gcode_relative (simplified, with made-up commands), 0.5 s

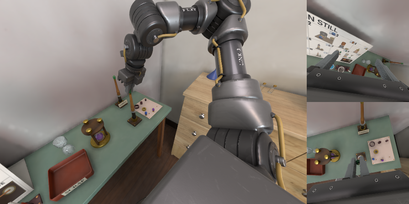R 501 -250 229, 39 9 -92, 19 -98 -1, 12. L 488 347 329, 59 -23 -78, 22 -88 43, 110. Base. Head -42 39. Camera 114 -57 492, 58 -52 -63, -67 -74 0

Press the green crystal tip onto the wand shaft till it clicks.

T1 G91 G1 X-0.2 Y-0.7 Z-6.6 A0.0 B0.0 C0.0 S33.1
